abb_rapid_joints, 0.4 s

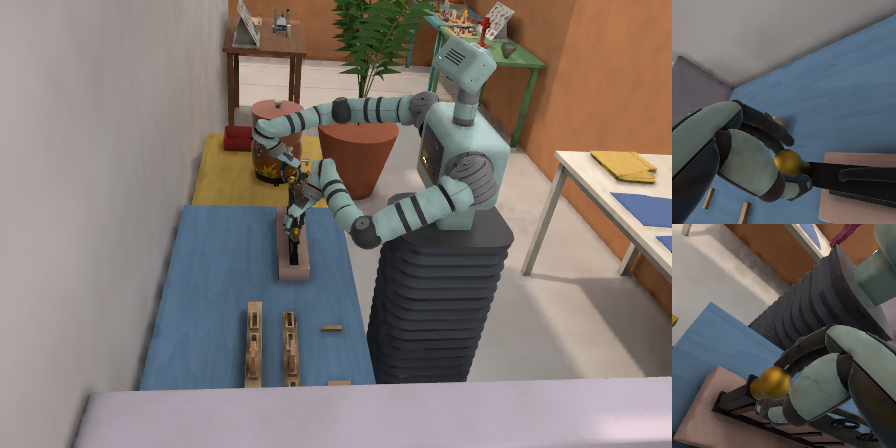R joints 65 46 -65 57 158 -139 -86, 470 -285 174, 0 1 -100, -96 29 0, 33, tips 13 16 104, 18 62 105, 4 62 105. L joints 59 15 -60 90 83 -150 170, 476 28 177, 2 -2 -100, -74 -67 0, 33, tips 12 -17 104, 18 -63 106, 3 -62 106. Torso joints 365. Base. Camera 595 1384 1113, -15 -82 -55, -99 12 9
T_ROB_R: MoveAbsJ [65.5,45.8,-65.0,57.1,157.8,-139.0,-85.6], vmax, fine, tool0;
T_ROB_R: g_MoveTo 33.2;
T_ROB_R: Set_thumb [13.1,16.3,104.4];
T_ROB_R: Set_index [17.8,62.3,105.5];
T_ROB_R: Set_middle [3.7,62.0,105.1];
T_ROB_L: MoveAbsJ [58.9,15.2,-59.5,90.2,83.3,-149.9,169.6], vmax, fine, tool0;
T_ROB_L: g_MoveTo 33.0;
T_ROB_L: Set_thumb [12.4,-16.8,104.5];
T_ROB_L: Set_index [18.2,-62.6,105.8];
T_ROB_L: Set_middle [3.3,-62.2,105.6];
Set_torso [364.6];
Set_base [0.0,0.0,0.0];

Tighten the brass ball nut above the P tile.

T_ROB_R: MoveAbsJ [66.3,44.8,-66.0,56.3,158.4,-141.7,-87.0], vmax, fine, tool0;
T_ROB_R: g_MoveTo 33.4;
T_ROB_R: Set_thumb [13.0,16.6,104.4];
T_ROB_R: Set_index [17.9,62.4,105.5];
T_ROB_L: MoveAbsJ [42.5,-1.9,-36.0,87.1,58.7,-163.3,156.7], vmax, fine, tool0;
T_ROB_L: g_MoveTo 32.7;
T_ROB_L: Set_thumb [12.6,-16.1,104.5];
T_ROB_L: Set_middle [3.3,-62.2,105.5];
Set_base [0.1,-0.1,0.0];
